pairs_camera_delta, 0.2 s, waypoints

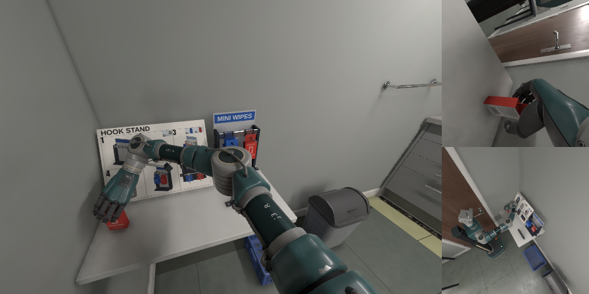R -342 204 505, -57 75 34, 14 50 -86, 47, tips 15 16 124, 21 78 125, 4 78 125, -13 79 122, -27 81 109. Base. Head -24 30. Camera 510, 0 -86 -50

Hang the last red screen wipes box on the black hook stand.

position x=+0 y=+0 z=+0 rotation rx=+0.5 ry=-0.3 rz=-0.3 grip=-3 thumb thumb_x=+0 thumb_y=+3 thumb_z=+0 index index_x=+0 index_y=-2 index_z=+0 middle middle_x=+0 middle_y=-3 middle_z=+0 ring ring_x=+0 ring_y=-3 ring_z=+0 little little_x=+0 little_y=-2 little_z=+0 | base forward=+0 left=+0 turn_left=+0.0 | head pan=+0.1 tilt=+0.1
